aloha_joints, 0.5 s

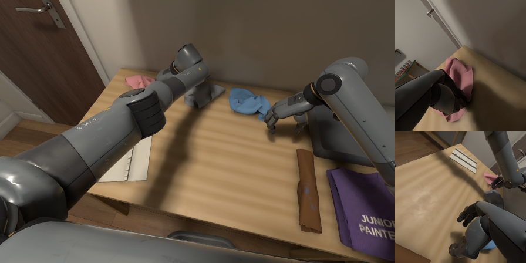R joints 24 50 -19 115 74 -94 -38, 501 -225 101, -3 -26 -97, 14 96 -26, 53, tips 17 12 124, 27 81 125, 6 81 125, -16 81 121. L joints 69 6 -57 15 29 -86 113, 719 225 17, 0 2 -100, -9 -100 -2, 0, tips 16 -42 123, 24 -49 124, 6 -47 125, -13 -47 121. Torso joints 596. Base. Head 8 55. Camera 121 10 580, 57 8 -82, 14 -99 0
[1.207, 0.097, -0.998, 0.265, 0.510, -1.494, 1.968, 0.00, 0.016, -0.042, 0.123, 0.024, -0.049, 0.124, 0.006, -0.047, 0.125, -0.013, -0.047, 0.121, 0.418, 0.875, -0.332, 2.009, 1.291, -1.636, -0.658, 0.55, 0.017, 0.012, 0.124, 0.027, 0.081, 0.125, 0.006, 0.081, 0.125, -0.016, 0.081, 0.121, 0.596, 0.000, 0.000, 0.000, 0.139, 0.961]

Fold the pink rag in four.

[1.144, 0.210, -0.975, 0.521, 0.472, -1.614, 2.004, 0.00, 0.018, -0.054, 0.119, 0.023, -0.042, 0.121, 0.006, -0.043, 0.123, -0.013, -0.047, 0.121, 0.419, 0.875, -0.331, 2.010, 1.292, -1.637, -0.657, 0.55, 0.017, 0.012, 0.124, 0.027, 0.082, 0.125, 0.006, 0.082, 0.124, -0.016, 0.081, 0.121, 0.596, 0.000, 0.000, 0.000, 0.139, 0.961]
